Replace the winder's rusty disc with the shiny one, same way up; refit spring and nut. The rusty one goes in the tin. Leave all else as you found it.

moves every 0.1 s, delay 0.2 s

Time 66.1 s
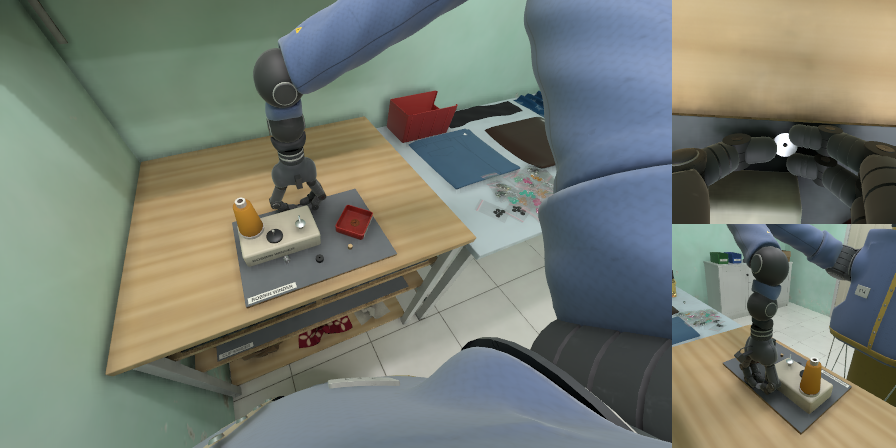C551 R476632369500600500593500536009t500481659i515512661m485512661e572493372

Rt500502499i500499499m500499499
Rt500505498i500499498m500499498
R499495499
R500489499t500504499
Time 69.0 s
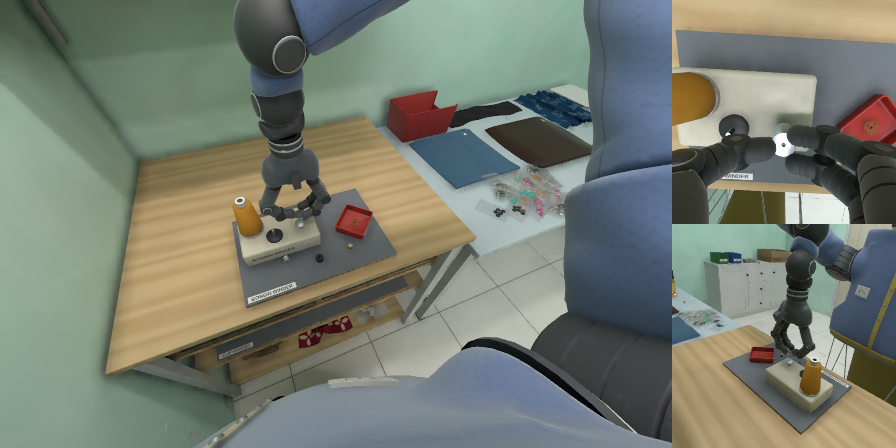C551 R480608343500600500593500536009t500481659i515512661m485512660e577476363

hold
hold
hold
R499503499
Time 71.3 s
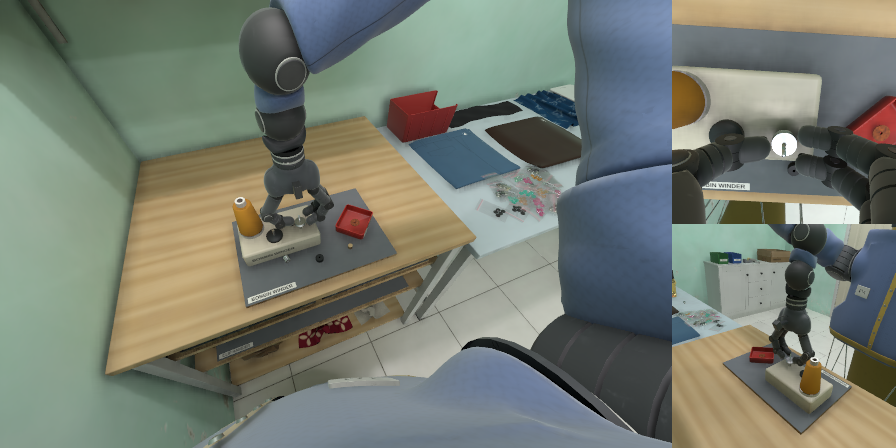C551 R480614343500600500593500536027t500475658i515524660m485524660e575479365

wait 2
R500498499t500502500i500499500m500499500
R500495499t500504499i500498499m500498499e503496498
R499492499t500502500i500499500m500499500
R499489498t500502499i500498499m500498499
R499488498
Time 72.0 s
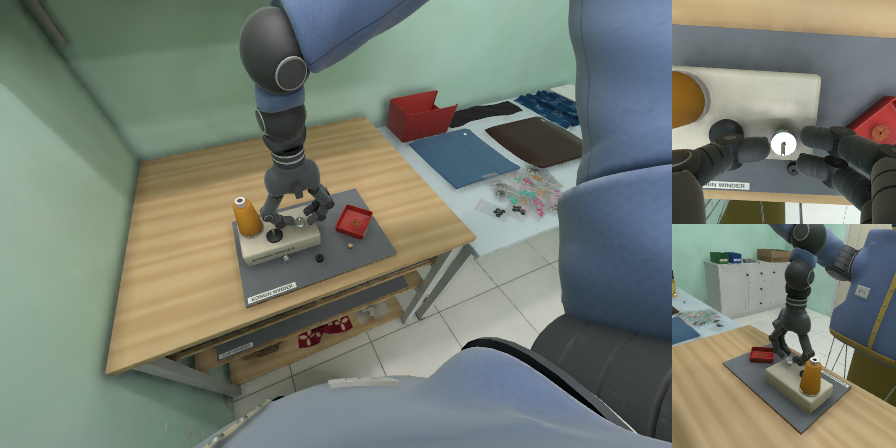C551 R480613343500600500593500536024t500477658i515523660m485523660e575478364

R499486499
R498487494t500499500i500500501
R495489484501501501500t500501500i500499500m500499500
R491494473502503501500
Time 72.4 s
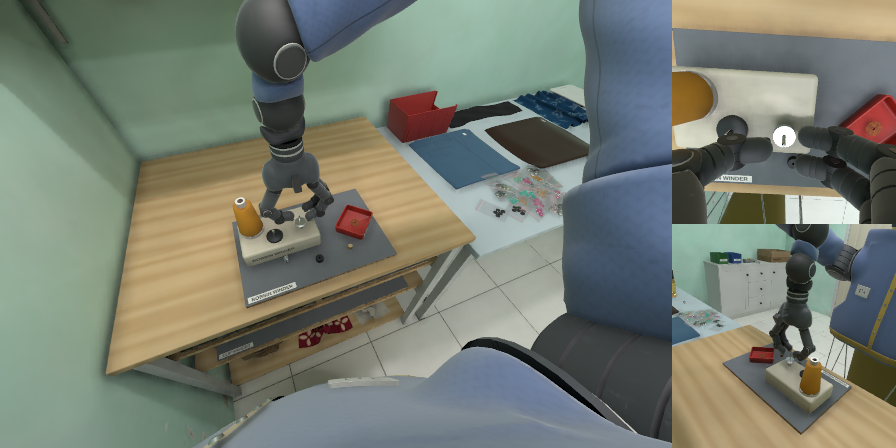C551 R480608342500600500593500536022t500478657i515522659m485521659e577475362

R488499463503505501500t500499501i500499500m500500501e477491497
R487507460503506501500t500499501e468495500
R489518463503507501500i500500501e464504505
R492527473502506502500e467514510
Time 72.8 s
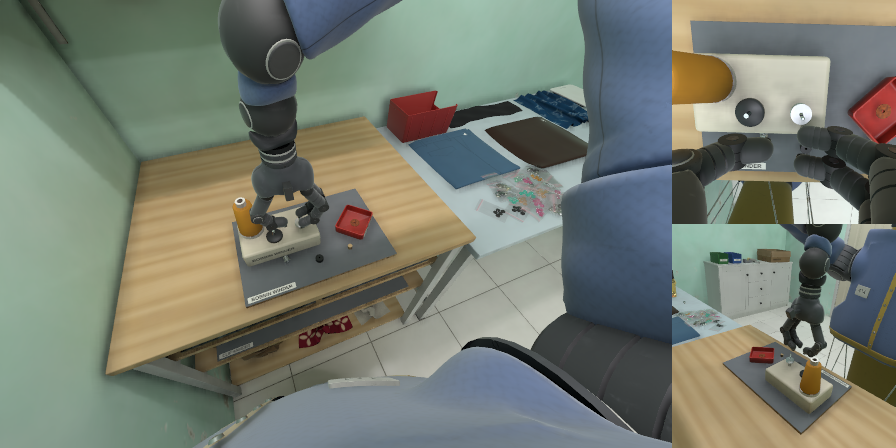C551 R477607331499600504595500531021t500478658i515521659m485521660e567471361

R496531484502505502500
R498527493501504501500
R499523496
R500515498500501500500
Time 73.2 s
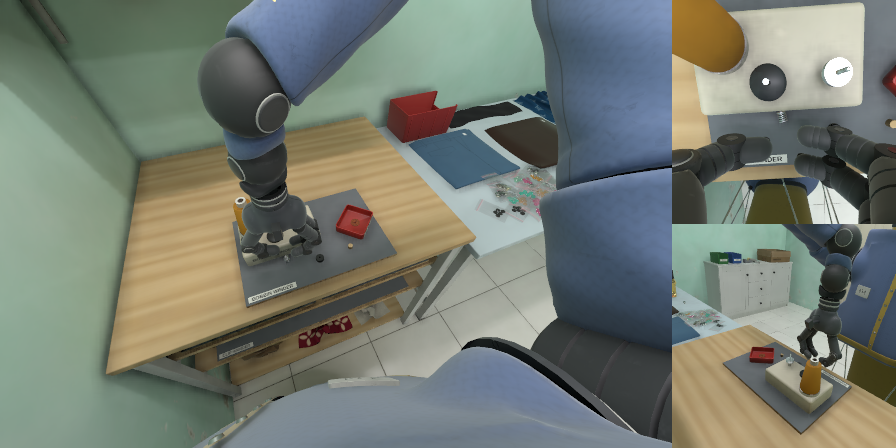C551 R474618321497600508597501523022t500477658i515522660m485521660e554478365

hold
hold
hold
R499499499
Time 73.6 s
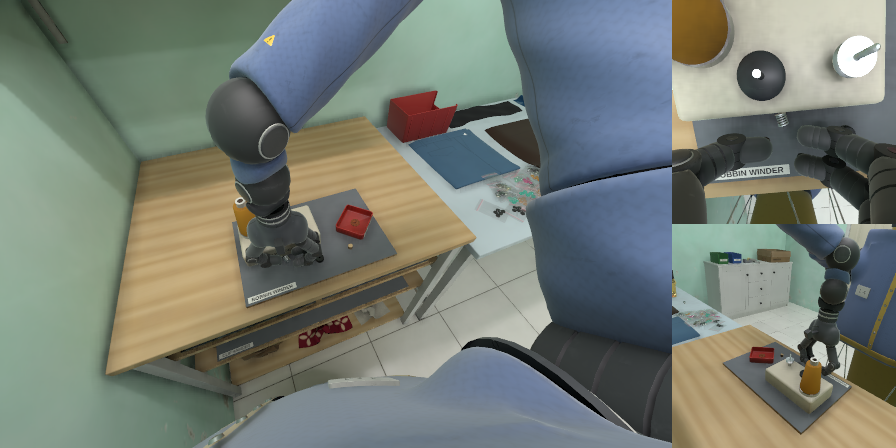C551 R474624321497600508598501521022t500477658i515522660m485521660e552481367

R499500500
R498504501
R497509503
R496511504
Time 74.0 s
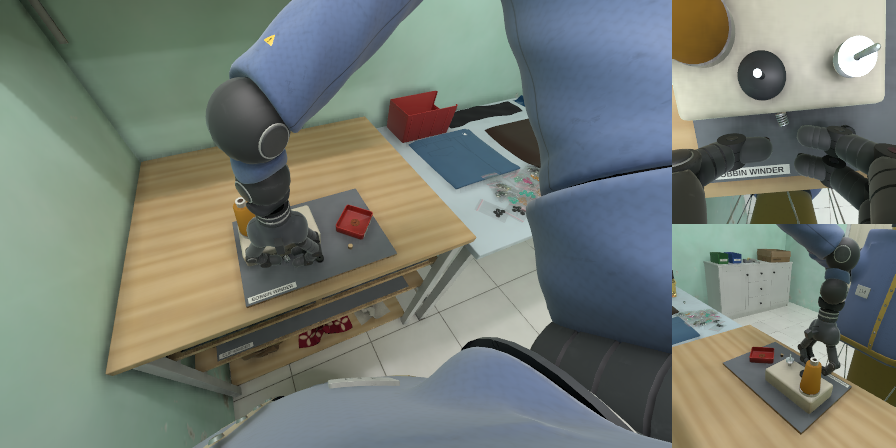C551 R474624321497600508598501521022t500477658i515522660m485521660e551482368

R497510504
R498509502e500508505
R499508500e500506504
R499506499e499506503
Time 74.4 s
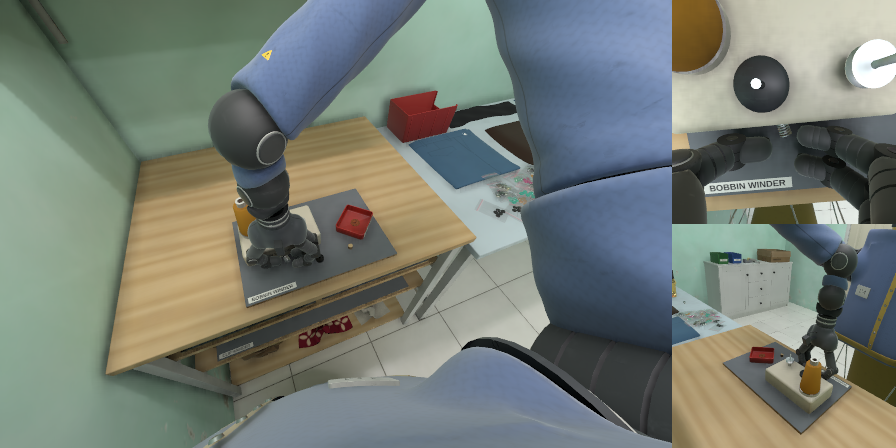C551 R473629323497600507598501521022t500477658i515522660m485521660e550486370

R499504499e501505503
Re503504503
hold
R500499499
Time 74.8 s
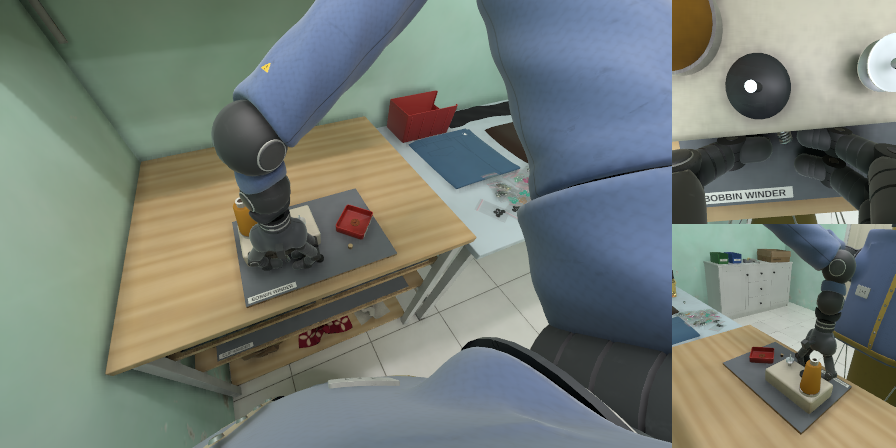C551 R473631323497600507598501521022t500477658i515522660m485521660e549487370

Rt500504500i500495500m500496500
Rt500505500m500495500
R499500499i500495500m500495500
Rt500503500i500495500m500495500
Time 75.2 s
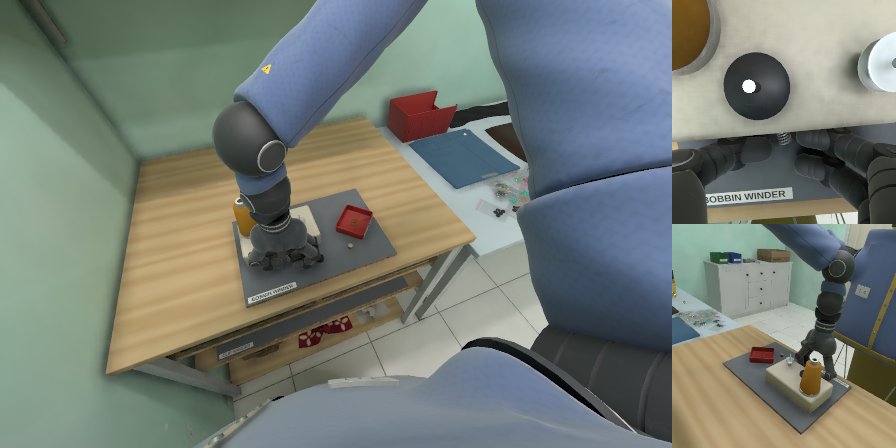C551 R473631323497600507598501521016t500480658i515518660m485519660e549487371

Rt500503500i500495500m500495500
Rt500503500i500495500m500495500
Rt500504500i500495500m500495500
Rt500504500i500495500m500495500
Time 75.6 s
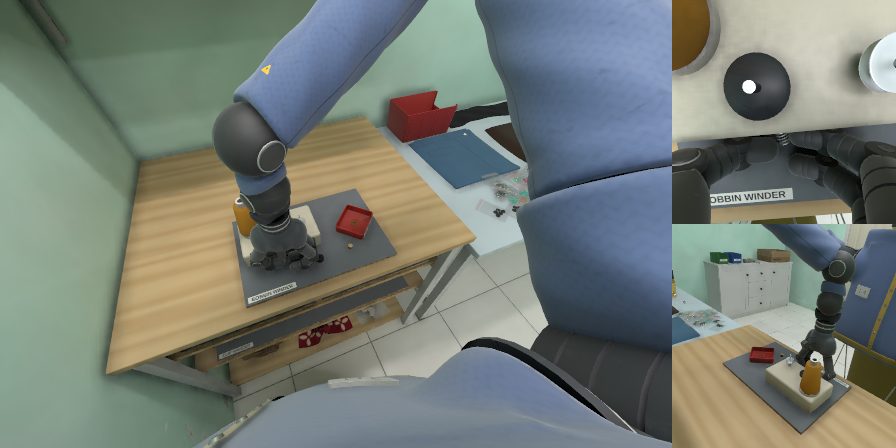C551 R473632323497600507598501521006t500484659i515512661m485512660e548488371

Rt500499500i500500499m500495500
Rt500500499i500498499m500500499
hold
Rt500502499i500497499m500501500
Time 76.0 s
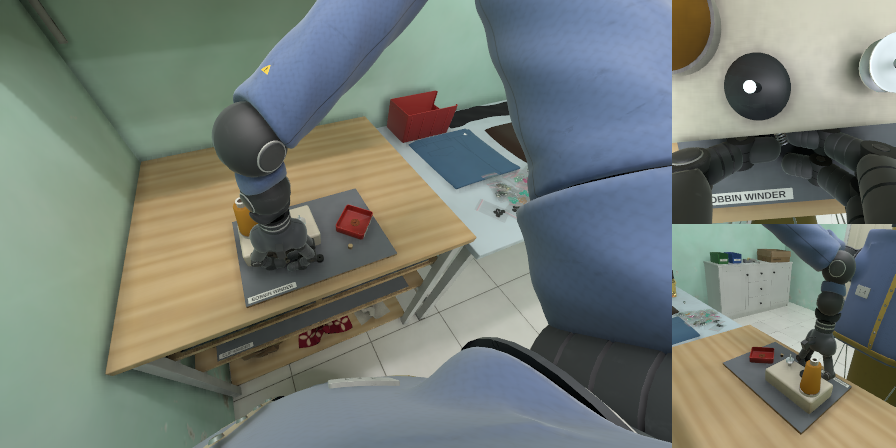C551 R473632323497600507598501521003t500484659i515512660m485509660e548488371

hold
hold
hold
hold
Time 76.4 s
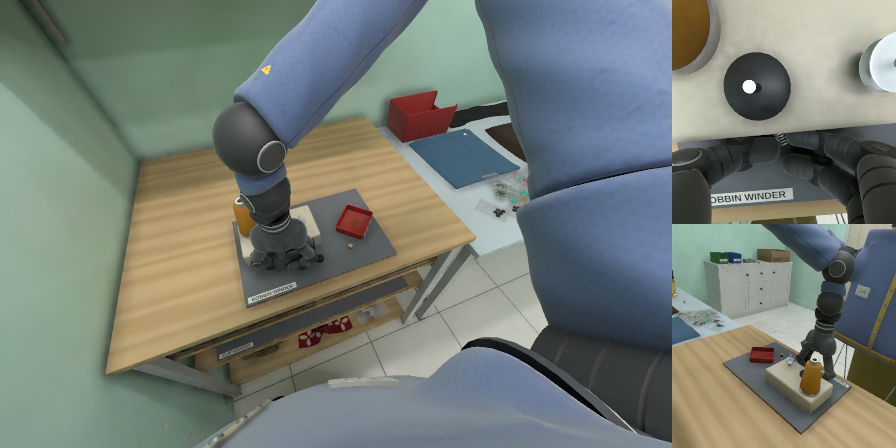C551 R473632323497600507598501521003t500485659i515511660m485509660e548488371

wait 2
R500497499
R500495498
R500491497
R500488496
R500484496
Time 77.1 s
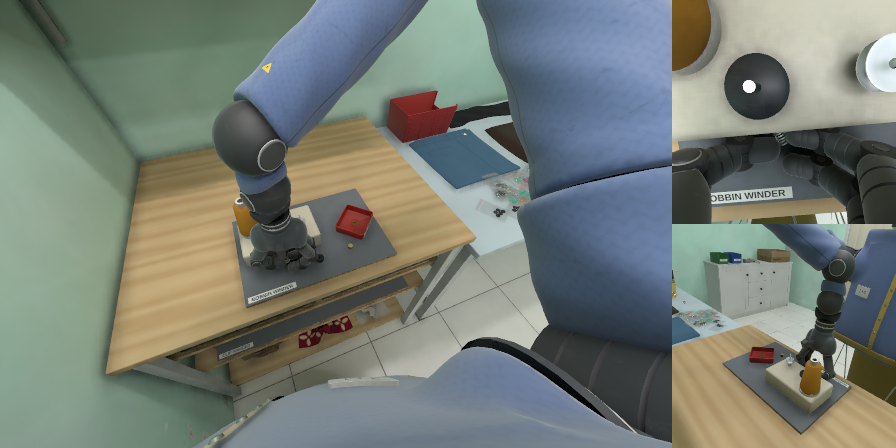C551 R473630323497600508598501521003t500485659i515511660m485509660e549486370

R500481497e512485494
R500473498499500500500e517480490
R499466500498499499500e523478489
R501462503496497498500e529480488
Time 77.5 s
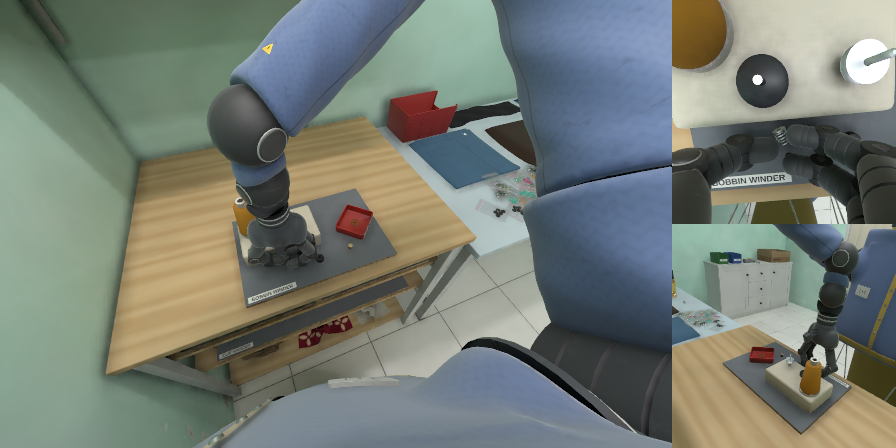C551 R474623322497600507598501521003t500485659i515511660m485509660e553479366

R503463507496494498500e533483488
R507469515496492498500e536489491
R511479523497492498500e535496495
R512489526498493499500e531502499
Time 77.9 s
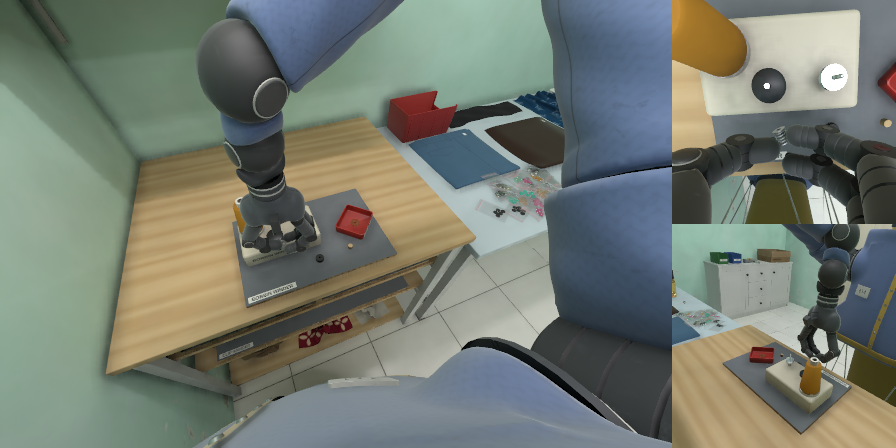C551 R475608324498600503596501527003t500485659i515511660m485509660e566471361

R511497525499495499500e525505501
R509500521e519506501
R508501517501499500500e515506501
R505504512e510506502
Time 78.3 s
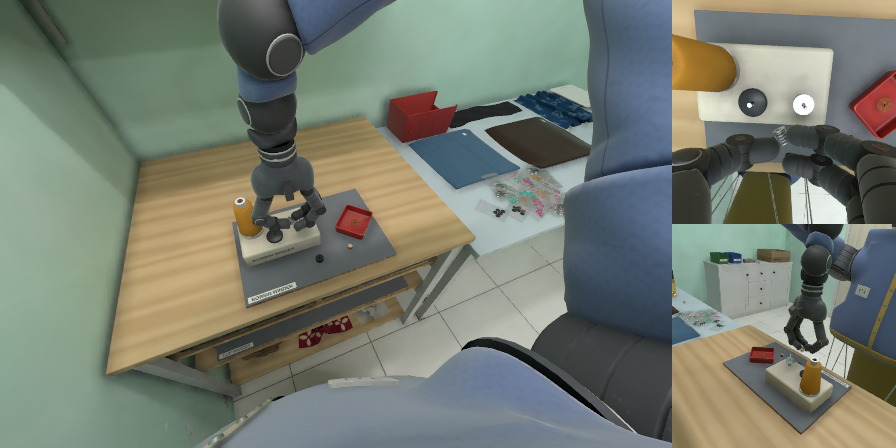C551 R479605335500600499593501536003t500485659i515511660m485509660e576473361

R503506507
R501505503
hold
hold
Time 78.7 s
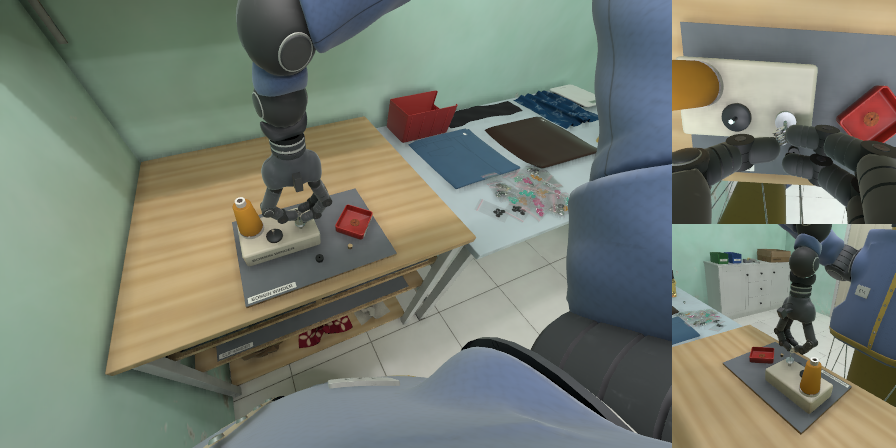C551 R482607340499600500593501536003t500485659i515511660m485509660e579474361

hold
hold
R501500497
R502502496500500499500
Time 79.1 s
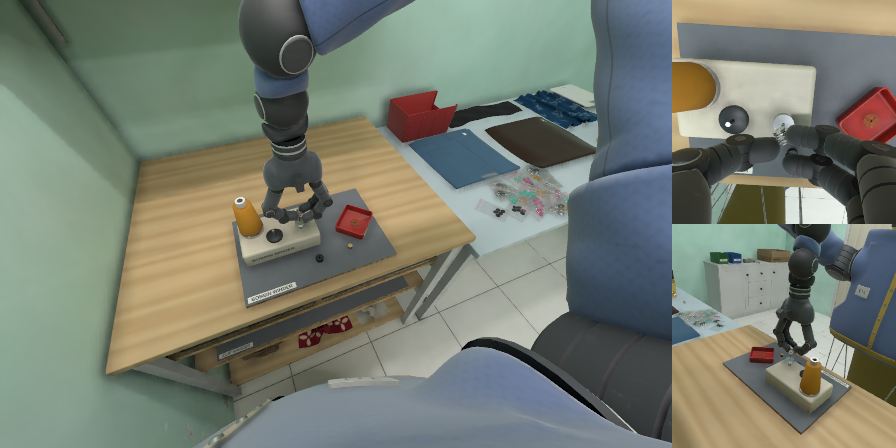C551 R482607340499600500593500536003t500485659i515511660m485509660e579474362

R502503496
R501503498
R500502498
R500502498
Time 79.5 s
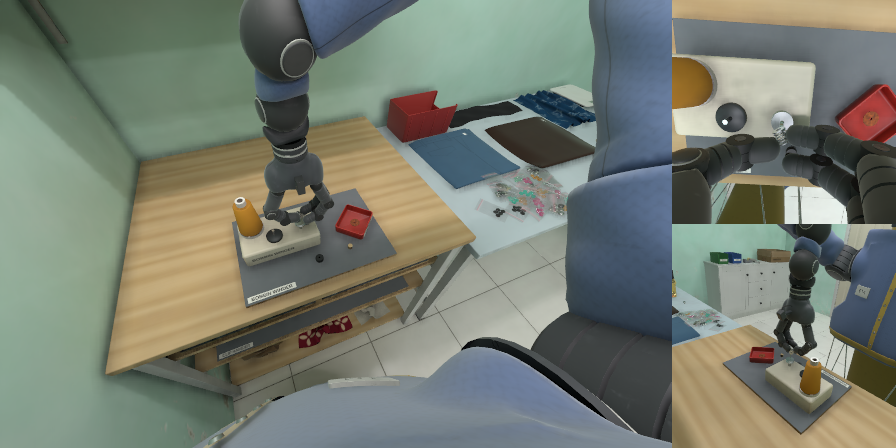C551 R483608339500600500593500536003t500485659i515511660m485509660e578475362

R500502498
R500502498
R500502499
R499502499
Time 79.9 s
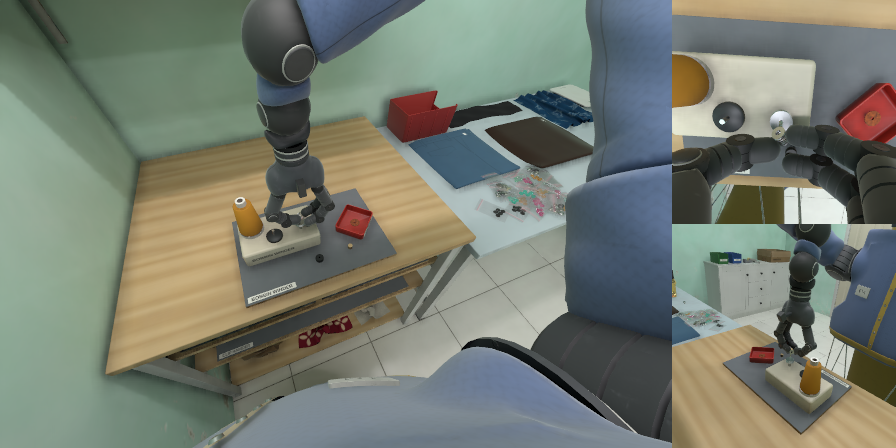C551 R483609339500600500593500536003t500485659i515511660m485509660e578476363

R499503499
R499503499
R499503500
R498503500
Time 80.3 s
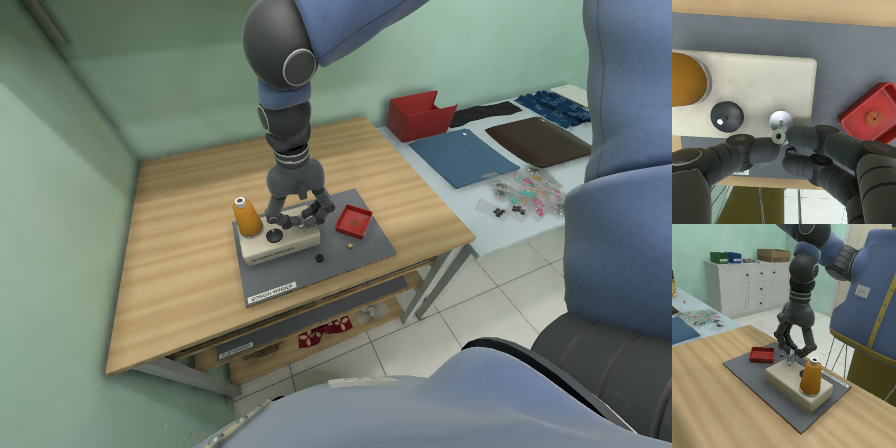C551 R483611339500600500593500536003t500485659i515511660m485509660e577477363

R498503500
R498502500
R498501500
R498501500
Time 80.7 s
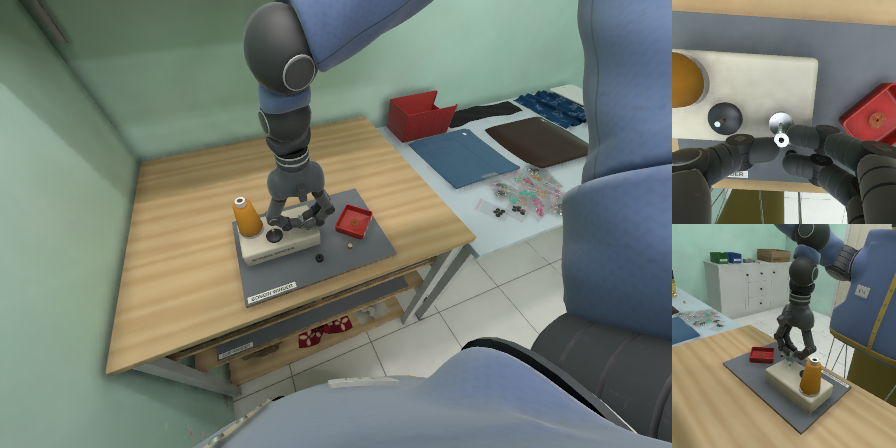C551 R483612339500600500593500536004t500484659i515512661m485509660e577478364

hold
R499500500
R500499499
R501498498
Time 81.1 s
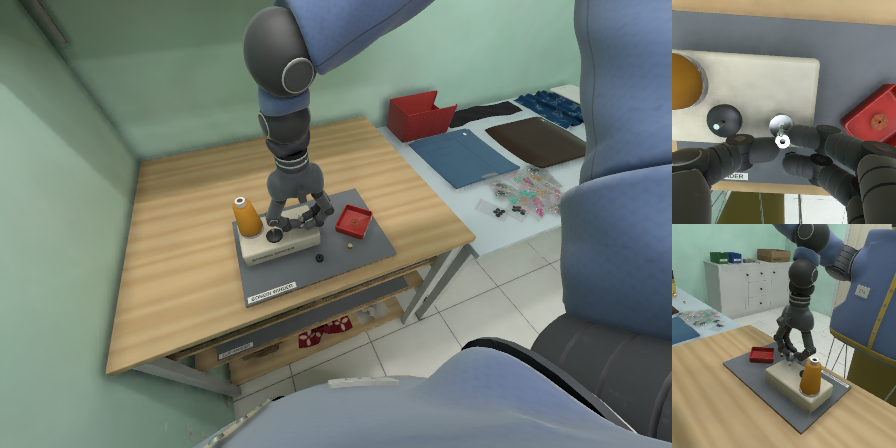C551 R483613339500600500593500536004t500485659i515512661m485509660e576478364

hold
hold
R500499498
hold
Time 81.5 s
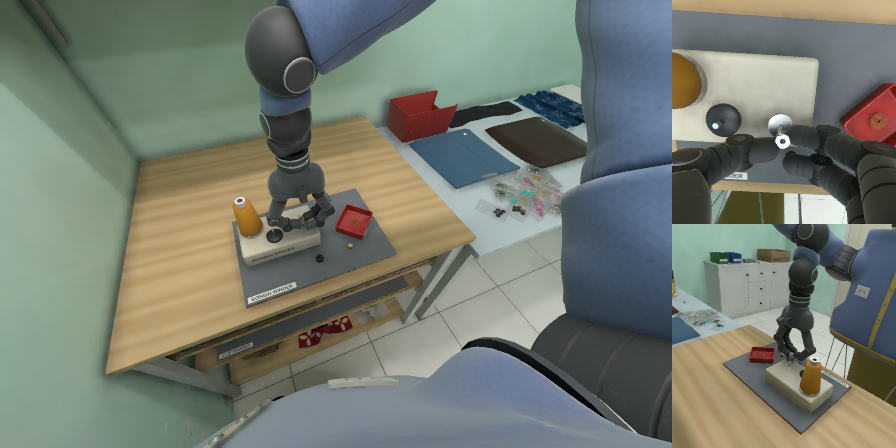C551 R483613339500600500593500536004t500485659i515512661m485509660e577478364

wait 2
R499496499
R499494499
R500491499
R499490499
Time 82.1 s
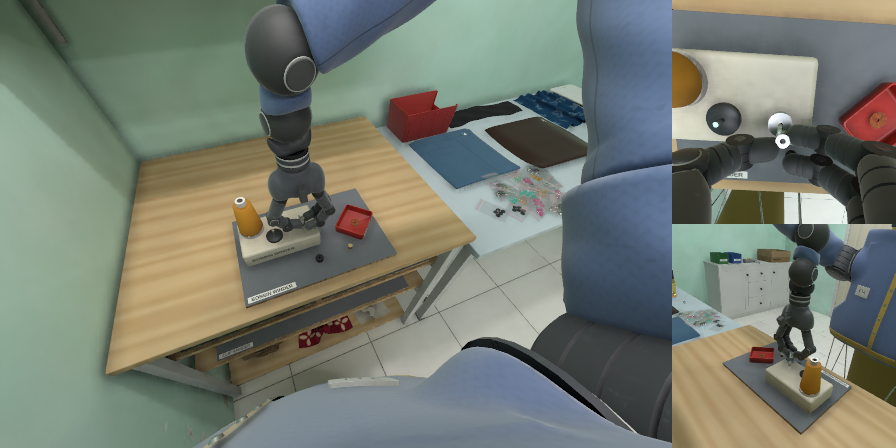C551 R483612339500600500593500536004t500485659i515512661m485509660e577477364

R498490499
R497491500e503495497
R496493502e502496498
R495496503e500499500
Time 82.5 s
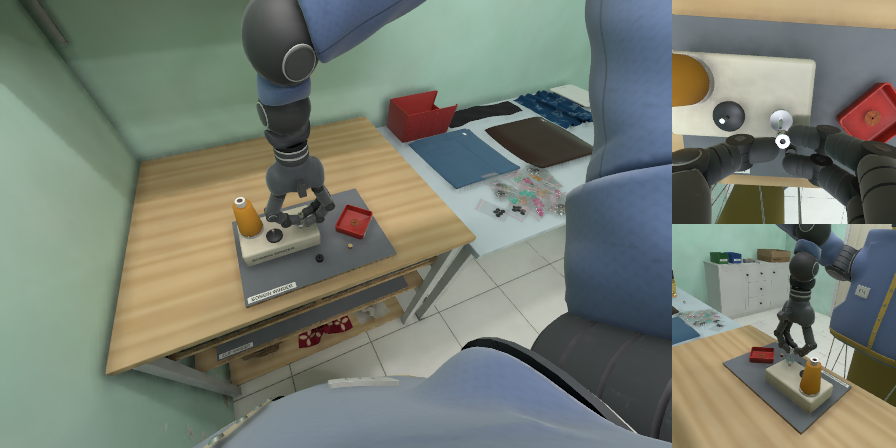C551 R483608339500600500593500536004t500485659i515512661m485509660e578475362

R496498502e500501501
R497499501
R498499500
hold
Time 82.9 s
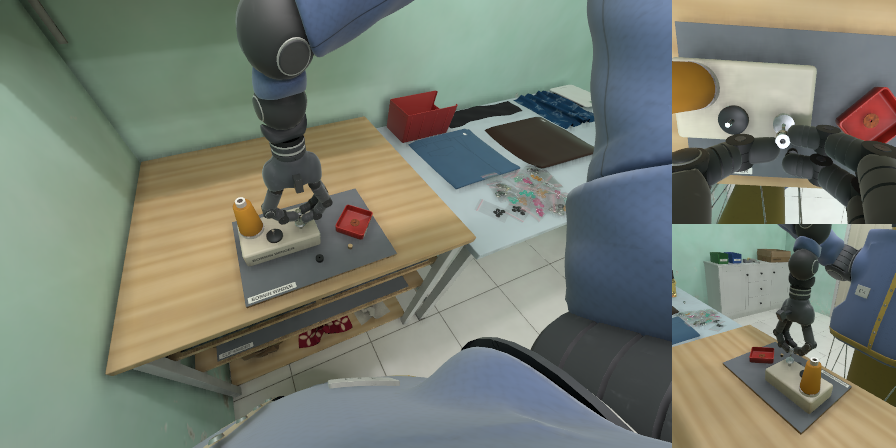C551 R481608340500600500593500536004t500485659i515512661m485509660e577475362

hold
R499500499
R500502499
R500502499
R500502499
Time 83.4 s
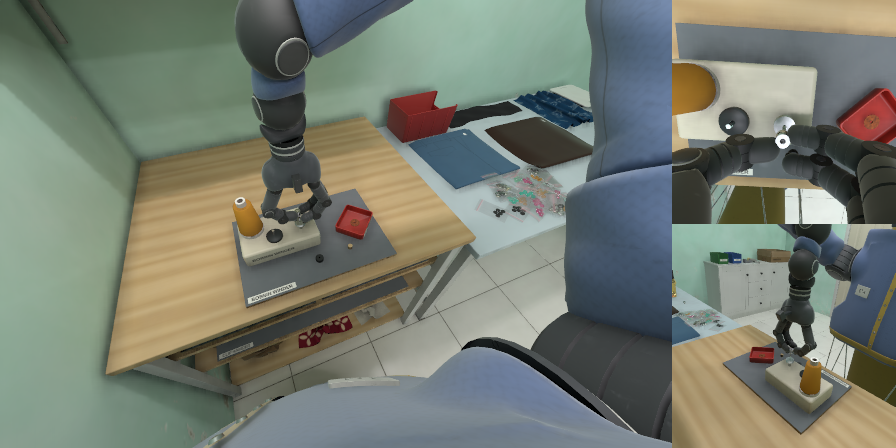C551 R481608340500600500593500536004t500485659i515512661m485509660e577475362

R499502499
R499502499
R499503499
R499504499
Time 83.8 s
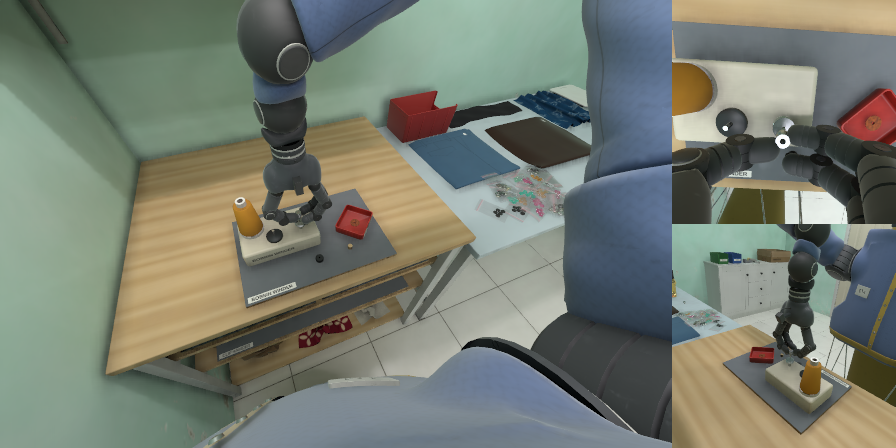C551 R481609341500600500593500536004t500485659i515512661m485509660e577476363

hold
hold
hold
R500501499
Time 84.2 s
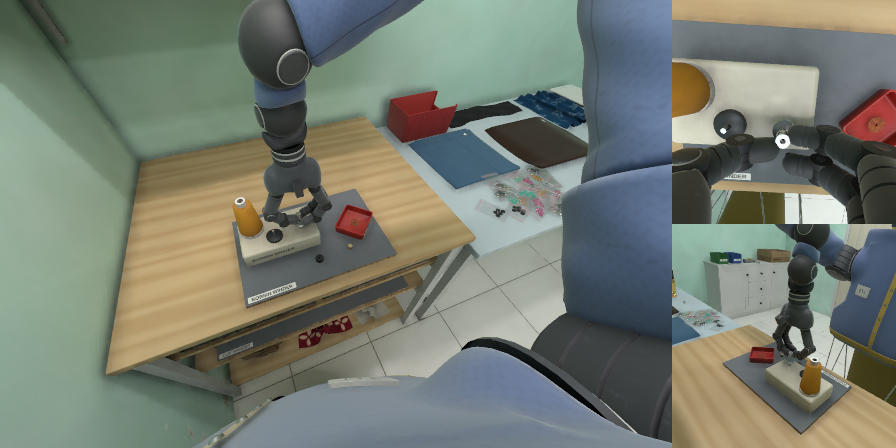C551 R481611341500600500593500536004t500485659i515512661m485509660e576477363

R499504499
R499505499
R499504499
R500502498
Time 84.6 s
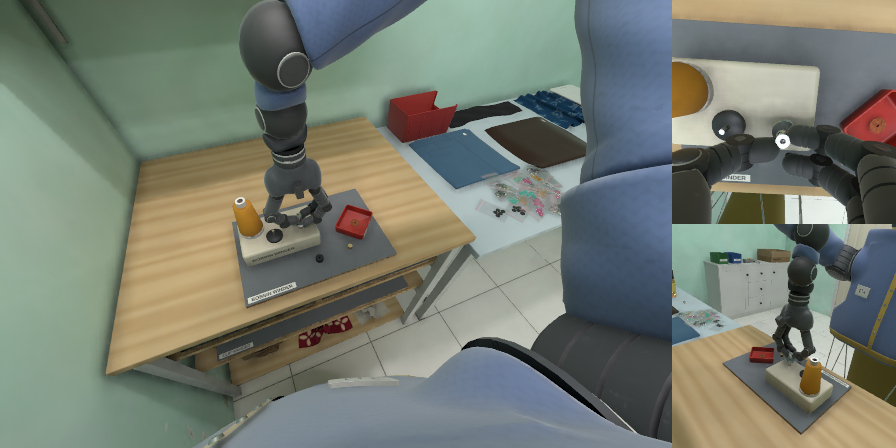C551 R481613341500600500593500536004t500485659i515512661m485509660e576478364

R500501498
hold
hold
hold
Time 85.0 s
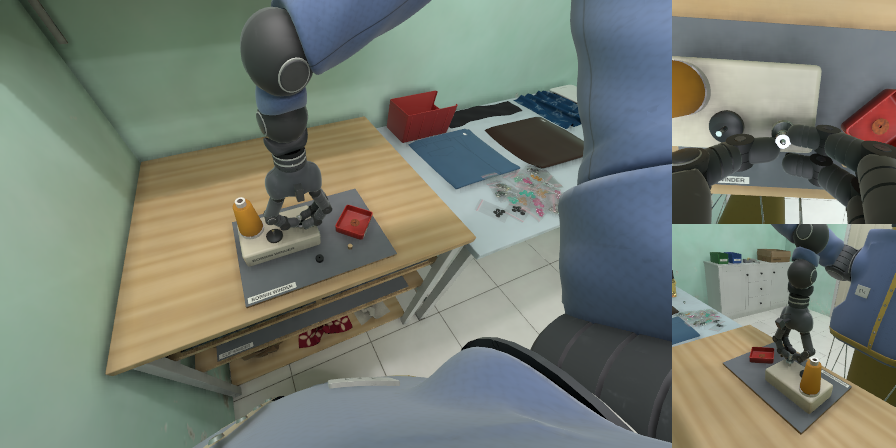C551 R481613340500600500593500536004t500485659i515512661m485509660e576479365

R499499499t500501500i500498499
Rt500500501i500499500
Rt500498500i500502500m500502500
Rt500497500i500503500m500503500
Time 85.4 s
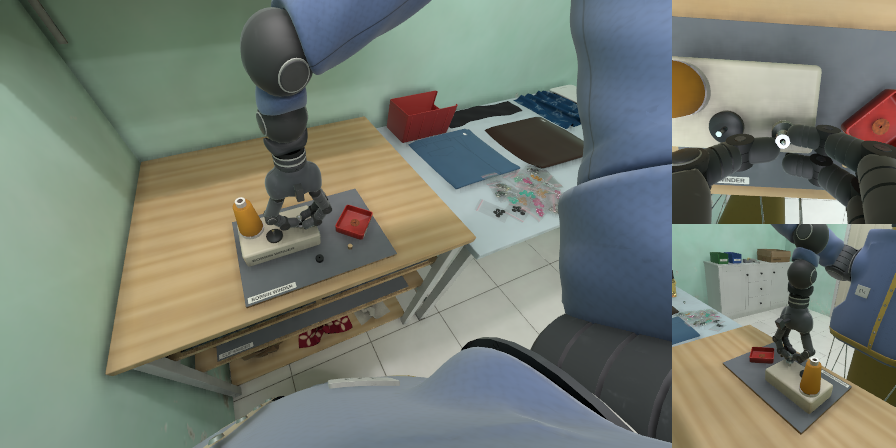C551 R481613340500600500593500536004t500484659i515512661m485509660e575479365

Rt500496499i500504499m500505500
Rt500493499i500508499m500510500
Rt500496499i500506499
Rt500498500
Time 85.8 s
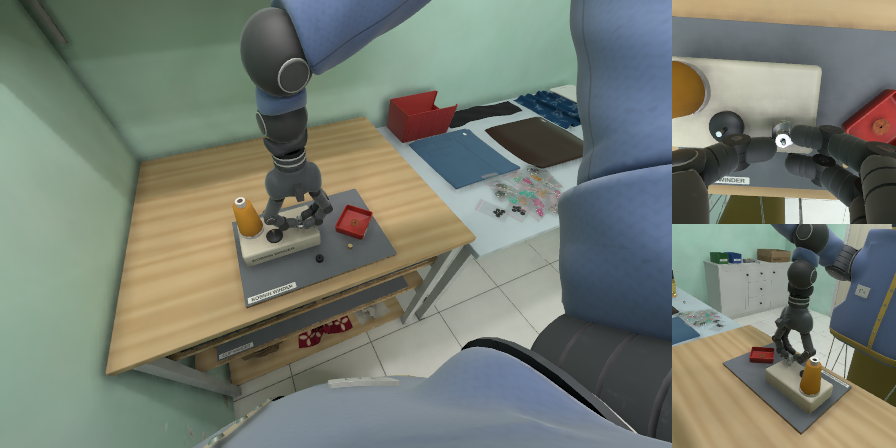C551 R481613340500600500593500536017t500478659i515518660m485517660e575479365

hold
hold
R499497499t500498500i500502500m500503500
R499495499
R499493499i500502500
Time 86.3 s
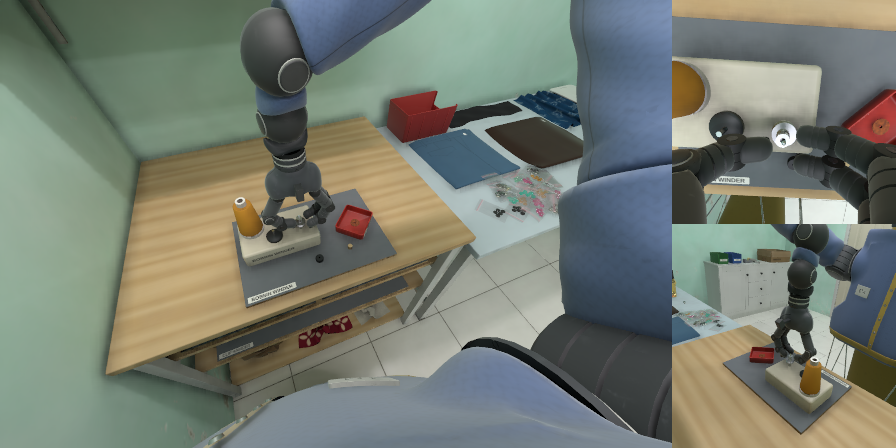C551 R481613340500600500593500536021t500477659i515521660m485521660e575479365

R500490499
R500488499
R499487499e507493495
R503488493e509492494
